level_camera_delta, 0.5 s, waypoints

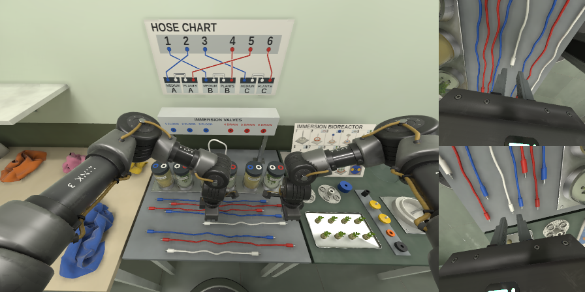R 269 670 278, 12 99 2, 5 -3 100, 21. L -40 670 279, -12 99 2, 2 2 -100, 21. Base. Head 0 45. Camera 781, 0 70 71, 100 0 0

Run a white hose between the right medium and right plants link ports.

R503535499497496494500 L501535497497504506500 B500500500
